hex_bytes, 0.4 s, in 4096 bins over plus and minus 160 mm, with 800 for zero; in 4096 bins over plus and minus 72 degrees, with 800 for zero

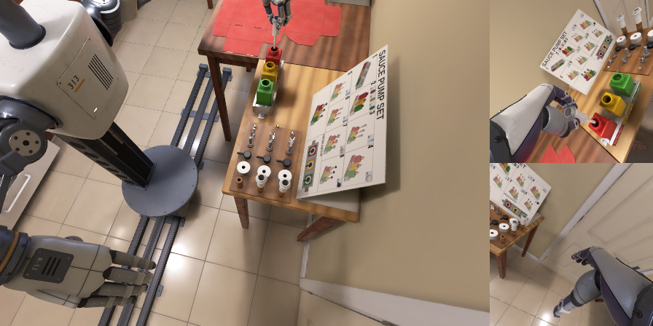R -229 432 14, 0 100 0, 97 0 -23, 96, tips 15 -12 123, 21 106 124, 4 106 125, -13 107 122, -28 104 102. L 84 548 733, 13 99 1, -72 9 69, 16, tips 16 -33 124, 24 -64 125, 6 -63 125, -10 -43 56, -22 -42 51. Base. Camera 1626, -3 92 40, 100 3 0

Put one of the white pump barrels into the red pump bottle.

80080080080080080000080080080080080080080080080080080080080080080082B829A0A800800800FD48008008008018077EF800800800800800800800800800800800800
